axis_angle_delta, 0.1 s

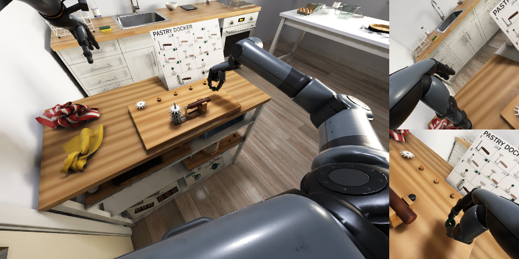R 659 -299 101, -9 15 -98, 87 49 -1, 7, tips 16 29 123, 25 61 125, 6 44 70, -13 40 61. L 770 173 280, 0 0 -100, -100 0 0, 96, tips 17 13 122, 29 -106 123, 6 -107 125, -18 -107 121. Camera 122 -23 523, 58 -19 -79, -31 -95 0

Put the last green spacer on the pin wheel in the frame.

right position: -1.8 4.6 2.2; rotation: 0.02 0.06 1.00 4.1; gripper: 0.0; thumb: 0.2 1.0 -0.3; index: -0.1 -1.0 -0.4; middle: 0.0 0.0 -0.2; ring: 0.0 0.0 -0.2
left position: 0.0 0.0 0.0; rotation: -0.44 -0.88 -0.18 0.1
